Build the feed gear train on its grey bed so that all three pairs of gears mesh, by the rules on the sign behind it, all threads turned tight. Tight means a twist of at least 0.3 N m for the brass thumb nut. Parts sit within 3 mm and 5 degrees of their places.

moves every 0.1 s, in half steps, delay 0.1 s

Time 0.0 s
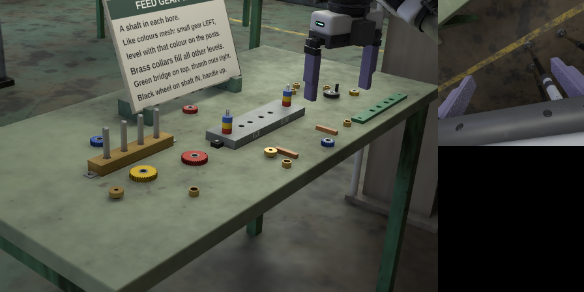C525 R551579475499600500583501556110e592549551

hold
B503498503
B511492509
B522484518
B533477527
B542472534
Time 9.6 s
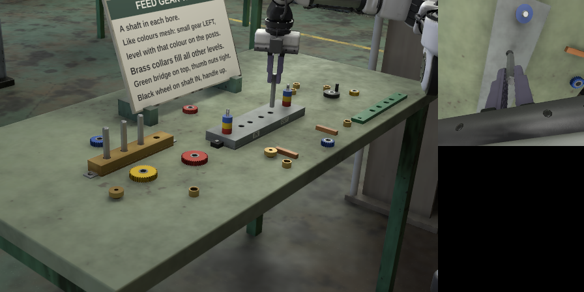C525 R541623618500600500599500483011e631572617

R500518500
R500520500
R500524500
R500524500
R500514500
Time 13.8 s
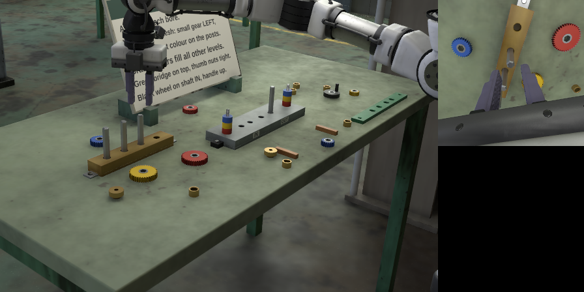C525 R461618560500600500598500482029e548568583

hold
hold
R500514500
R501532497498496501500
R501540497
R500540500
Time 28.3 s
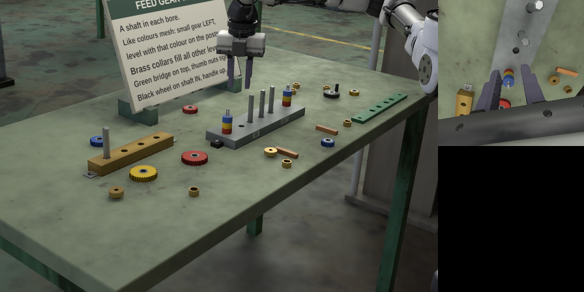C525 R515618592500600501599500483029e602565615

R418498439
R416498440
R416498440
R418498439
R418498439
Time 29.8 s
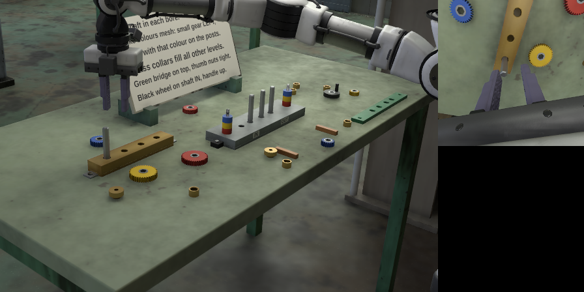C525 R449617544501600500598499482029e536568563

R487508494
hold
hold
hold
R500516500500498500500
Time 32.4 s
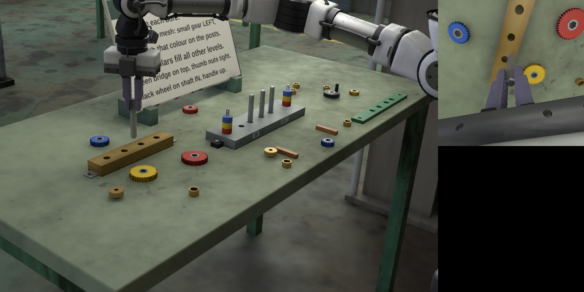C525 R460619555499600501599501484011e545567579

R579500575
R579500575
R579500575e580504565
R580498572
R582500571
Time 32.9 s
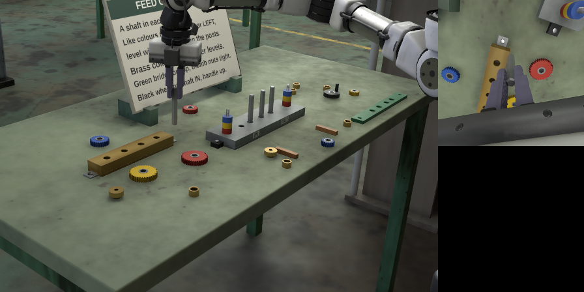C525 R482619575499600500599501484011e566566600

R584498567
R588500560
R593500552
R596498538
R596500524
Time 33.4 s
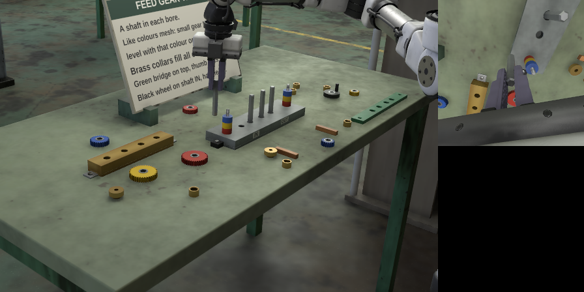C525 R506619592499600500599501484011e591566613

R576510511
R549516502
R522512498
hold
hold
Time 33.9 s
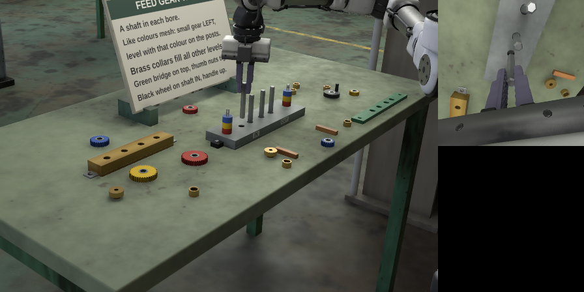C525 R521621593500600500599500484011e608567616

hold
R498512501500502500505
R498524501
R497526499
R499520498
R500518500
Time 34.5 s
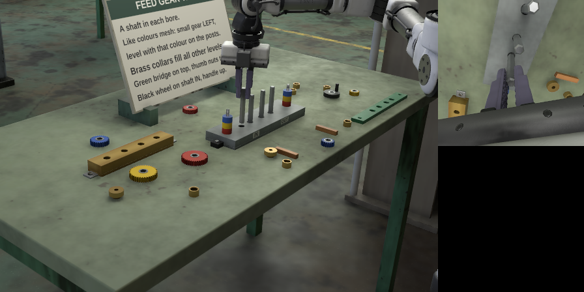C525 R520625594500600500599500483011e607569617

R500522500
R500524500
R500522500
R500512500
hold
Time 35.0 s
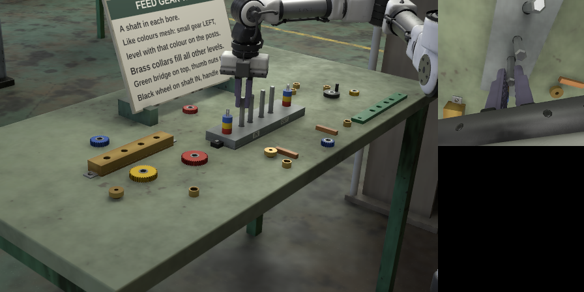C525 R520631593500600500599500483011e607572617

hold
R498504501499500498512
hold
hold
hold
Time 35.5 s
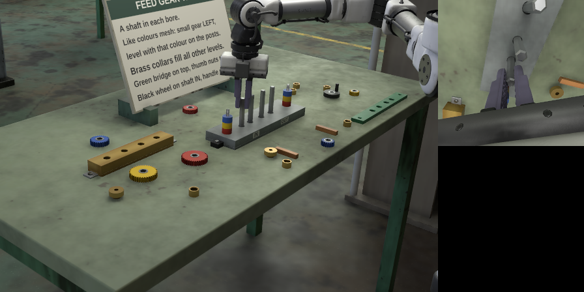C525 R520631593500600500599499483011e607572617

hold
hold
R501488497
R500470493
R498460471500504500515
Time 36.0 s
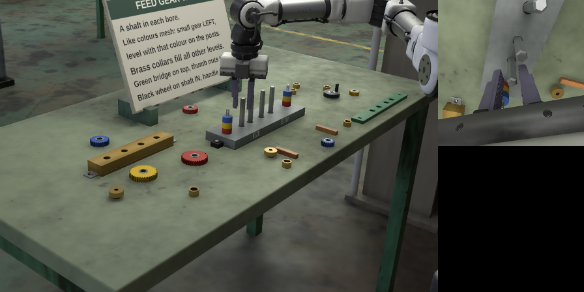C525 R520631593500600500599500483023e607571617

R493466433500506500500
R490482407500508500500
R488496396500510500500
R485504395500510500500
R481510396500510500500
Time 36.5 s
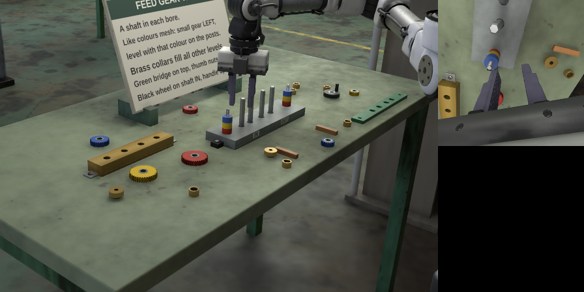C525 R518624575500600500597500478038e599566615

R475514395500508500500e419502474
R470518398500508500500
R465520401500510500500
R461522402500510500500
R457522404498510501500
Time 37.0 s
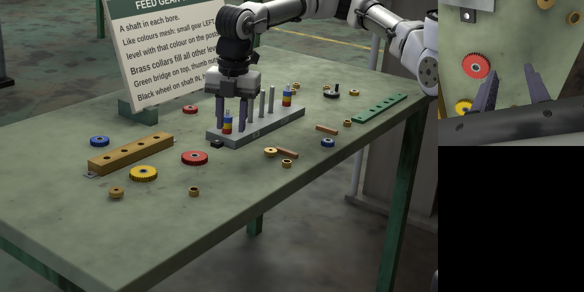C525 R510628547500600501595500469038e577566607

R454526406498508501500
R452528410500508500500
R450530411500508500500
R457530426498508501500
R469528448498506501500
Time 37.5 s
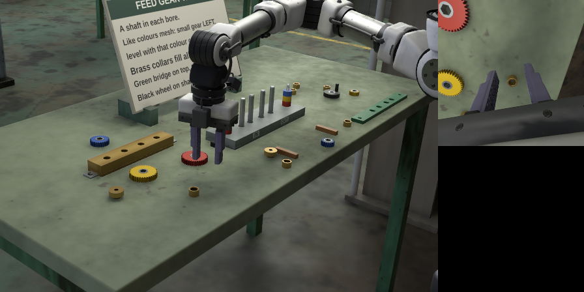C525 R498635521501600500592500461038e554569591

R484522472
R494510487
hold
hold
R499500503
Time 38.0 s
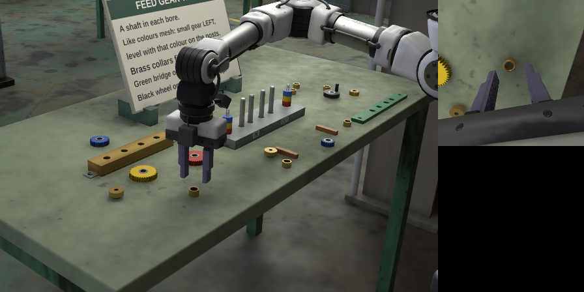C525 R493640513500600500591500459038e548571584

R498510501
R497526502
R497536502
R498538501
R500530500500500500462
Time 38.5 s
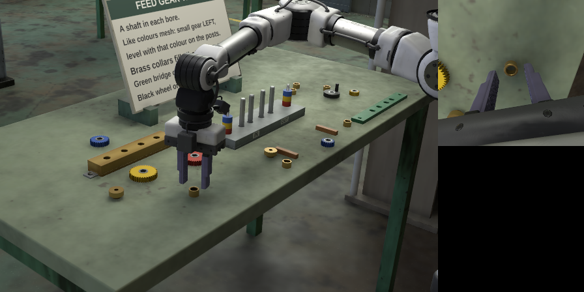C525 R493645514500600500591500459038e548574584

R500516500
hold
R500500500
hold
hold
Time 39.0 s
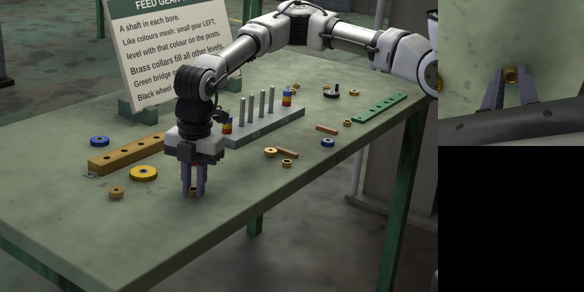C525 R493649514500600500591500459019e547576584

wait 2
R502478503
R506456513500502500500
R515446542500504500500
R525448572500506500500
R532456591500508500500
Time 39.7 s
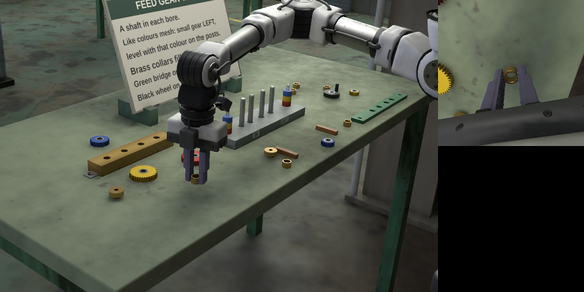C525 R494641518500600500590500457019e551571588

R535464599502510499500
R536470600502510499500e577488557
R536472600500510500500
R536472600500508500500
R536470600502508499500
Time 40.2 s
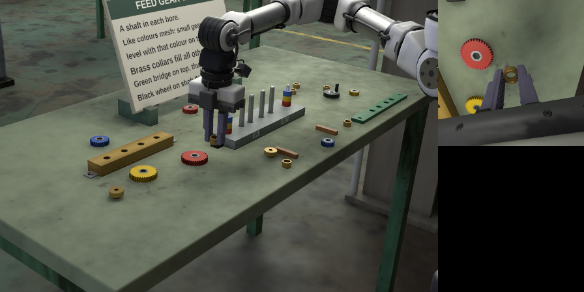C525 R504631544499600500586500450019e572566604

R536470600502510499500
R534470602500510500500
R534472602500510500500
R535472599500510500500
R535472599502508499500
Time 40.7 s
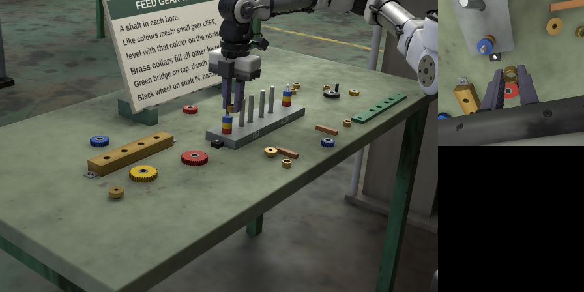C525 R514623572499600500582501442019e594563613

R533474595502508499500
R527488575500508500500
R519502552
R509506525
R503502508
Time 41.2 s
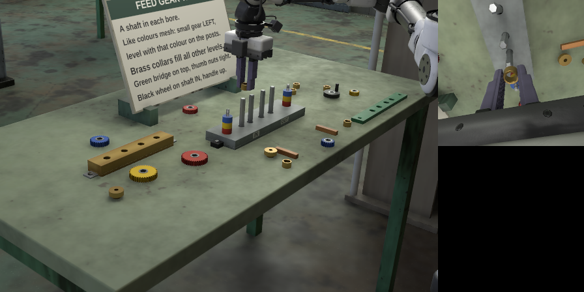C525 R522619594499600500578501437019e610563616

hold
hold
R493512493500502500505
R488524489499500498500
R489526490
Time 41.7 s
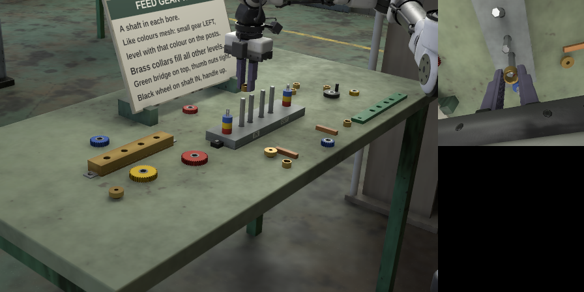C525 R521620594500600500577500436019e610563616

R495524496500500500500
R499526498
R500532500
R500546500
R500558500
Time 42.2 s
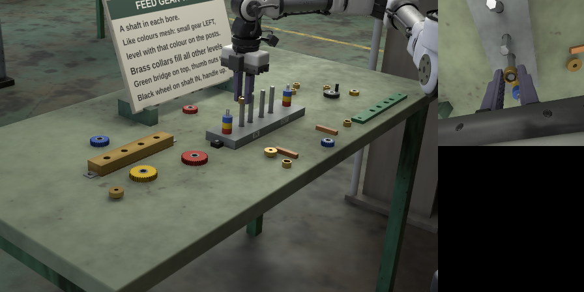C525 R520629593500600500577500437020e607567616

R500556500
R502548499
R500536500
R500526500
R500514500
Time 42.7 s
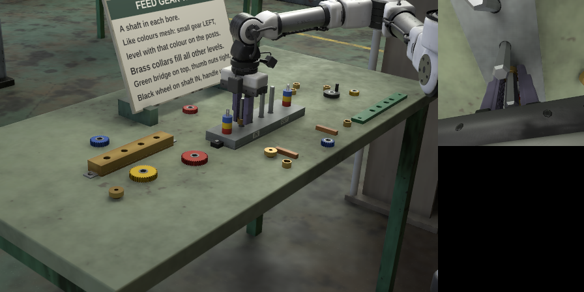C525 R520642593500600500577500437020e607573617

hold
hold
hold
hold
hold
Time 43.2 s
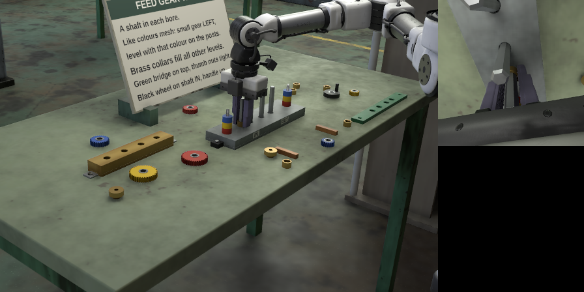C525 R520643593500600500577500437020e607574617

R500500500500500500513
hold
hold
hold
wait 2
R500494500
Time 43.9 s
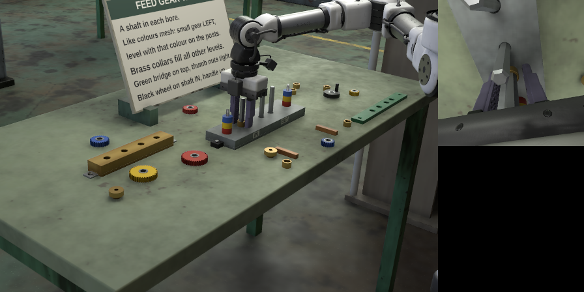C525 R520643593500600500577500437033e607574617

R500476500
R500452500
R500428500
R506416491500500500506
R522426467
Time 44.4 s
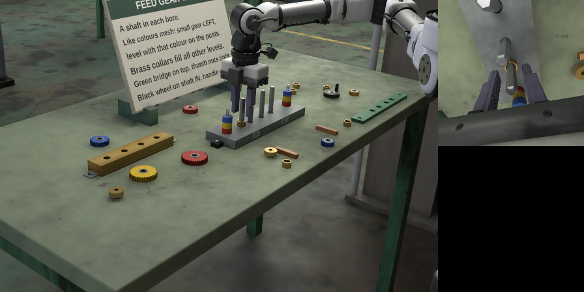C525 R520633593500600500577500437033e607569617

R535448444
R546480430e518486498
R551508420e516502502
R551524417
R550528418
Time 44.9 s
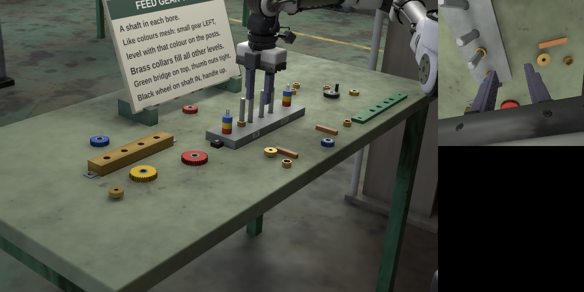C525 R530622578500600500577500437039e612563616

R545534419
R542542421
R537548424499502498500
R527548435
R518544455
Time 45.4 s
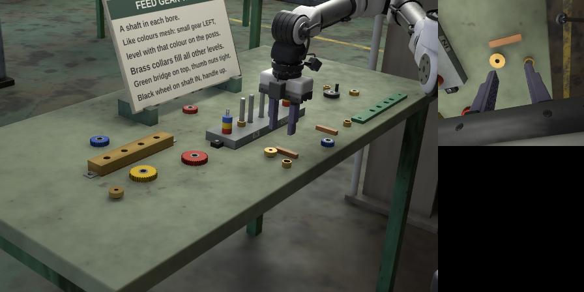C525 R542633556500600500577500436039e608564616

R511534476
R503516491
hold
hold
hold
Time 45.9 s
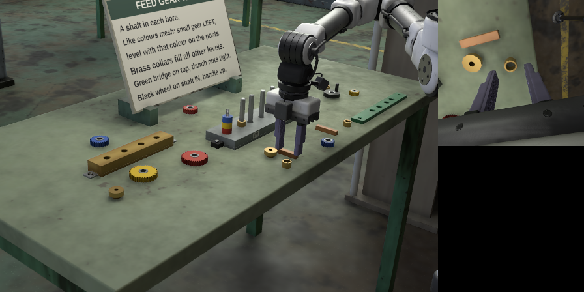C525 R544640549500600500577500436039e604566616

R498518501
R497536499
R497540499500498500500
R500536500500498500461
R500522500
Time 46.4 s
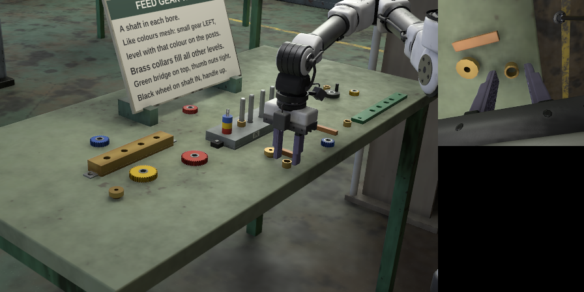C525 R544647549500600500577500437039e602569616

R500510500
hold
hold
hold
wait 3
R499478503
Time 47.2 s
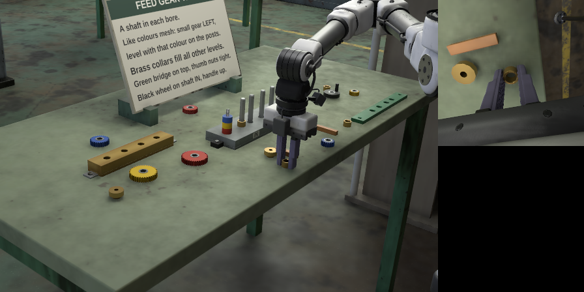C525 R544649549500600500577500437019e602571616

R500456512
R500446540
R498446570
R496452590
R496458598
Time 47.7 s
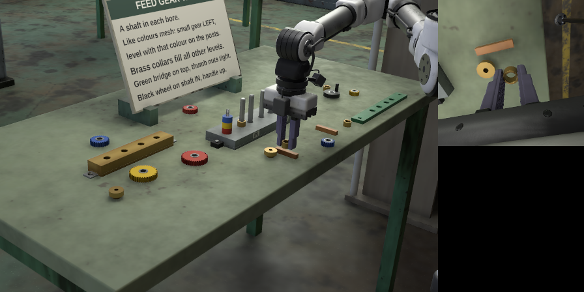C525 R544638558500600500577500437019e611565616

R498464601
R498466601
R497466602501500502500
R497466602
R497466602
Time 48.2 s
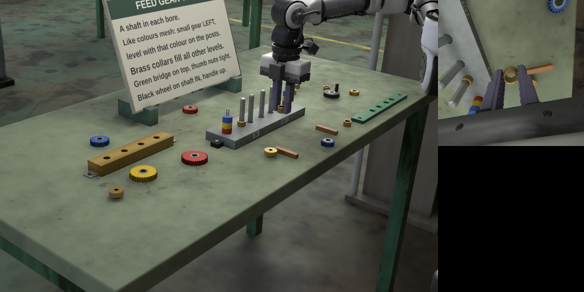C525 R543628585500600500577500437019e628563616

R496466600
R496468600
R497472595
R498486575
R499498553
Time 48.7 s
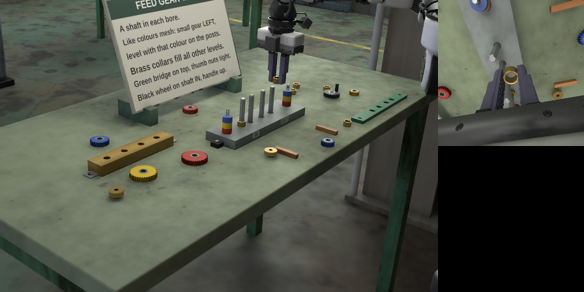C525 R542619613500600500577500437019e633562615

R498502527
hold
hold
hold
hold
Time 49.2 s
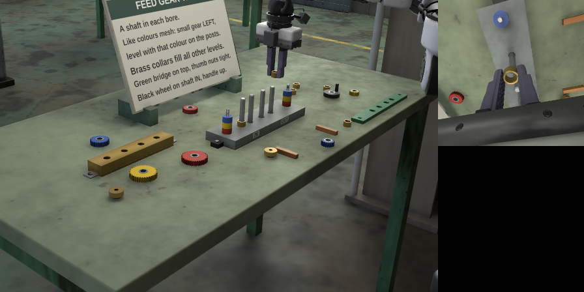C525 R542619620500600500577500437019e632563615

hold
R496514493500500500505
R491526489
R492526491
R496520493
R499518498
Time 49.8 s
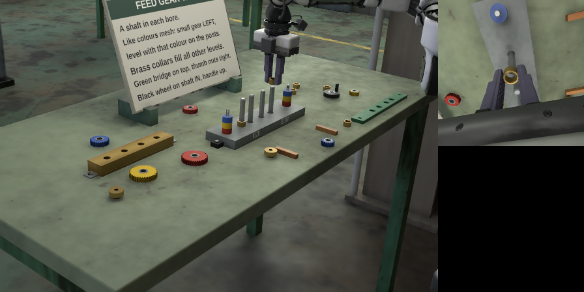C525 R541623618500600500577500437020e631565615

R500520500
R500530500
R500542500
R500550500
R500552500e500532504
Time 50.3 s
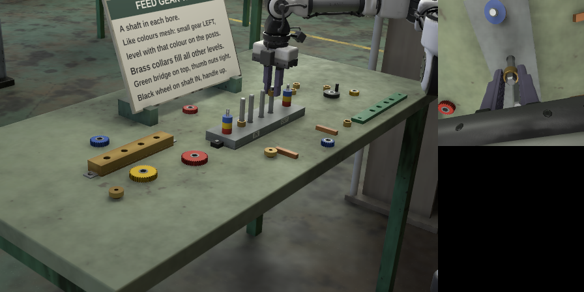C525 R541632618500600500577500437020e631568616

R500544500
R500534500
R500526500
R500522500
R500512500
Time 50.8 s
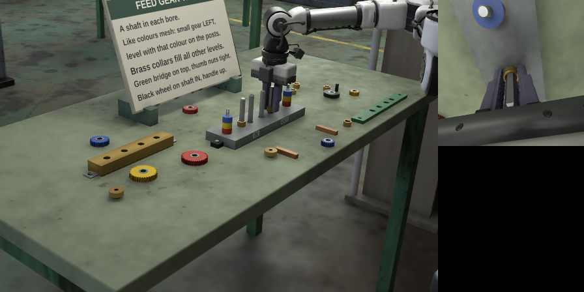C525 R541642618500600500577500437020e631575617

hold
hold
R500502500500502500513
hold
R500502500500500500500
hold
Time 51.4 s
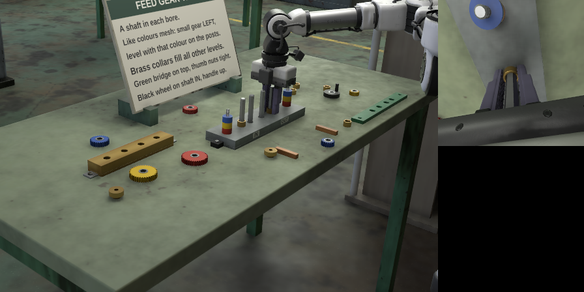C525 R541643618500600500577500436020e631575617

hold
hold
R500488500
R500468500
R500442500
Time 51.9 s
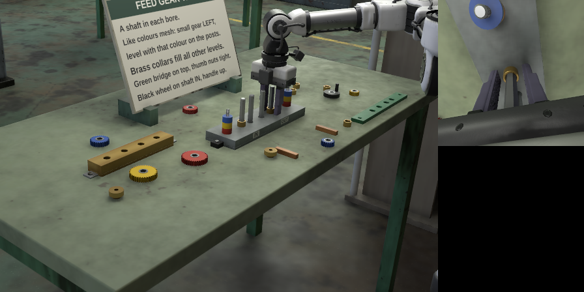C525 R541642618500600500577500436033e631575617

R498416501500498500500
R482410505501486502527
R453422509505468504500
R426450514510448505500
R408482516512436504500
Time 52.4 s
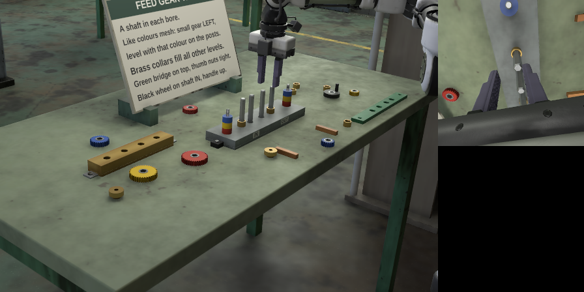C525 R536622619498600502584502446040e627566616

R400508519515430505500
R397524521517428504500
R399534520518430503500
R403542520519432500500
R408550519519434500500
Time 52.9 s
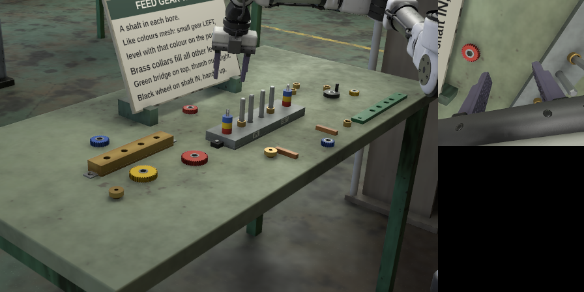C525 R510624624491599512599508508060e605568616

R409556518518438498500
R426556514516450499500
R450550511513466499500
R474534507507482500500
hold
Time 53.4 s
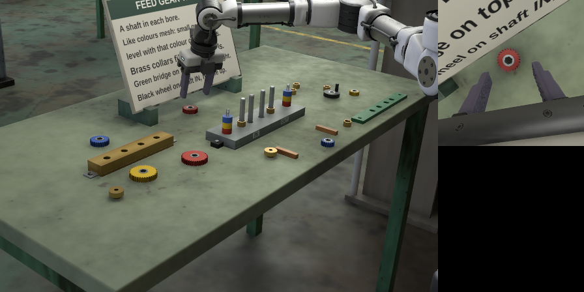C525 R489637628486597521583501555060e587576613

hold
R500500500
hold
R499510503
R500526507500498500500
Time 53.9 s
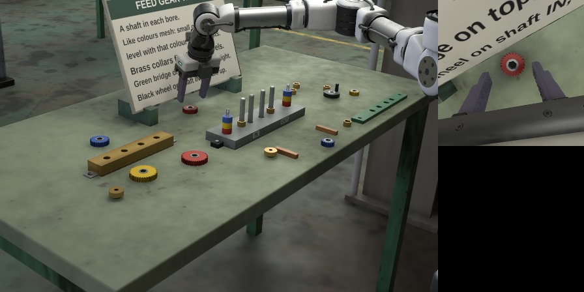C525 R488639628485597521582500558060e587577613

R499538510
R497540509
R495530508500500500460
R498514504502500499460
R500504500502500499460
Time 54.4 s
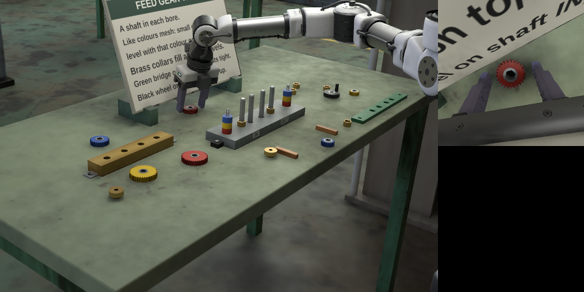C525 R487648631485597521581500558060e586581612

hold
R500500500500500500460
R500500500500500500460
R500500500500500500490
R500500500500500500490
R500500500500500500490
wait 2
R502480499
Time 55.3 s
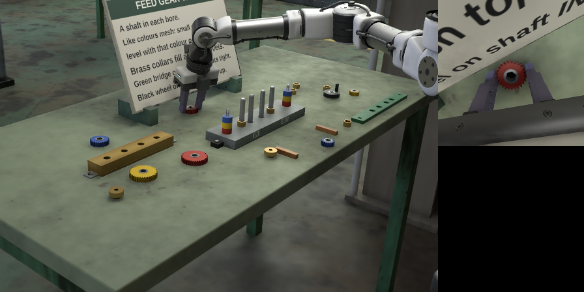C525 R487648631485597521581500558041e585581612

R506462491
R521464465
R533484443
R528508451
R518526472
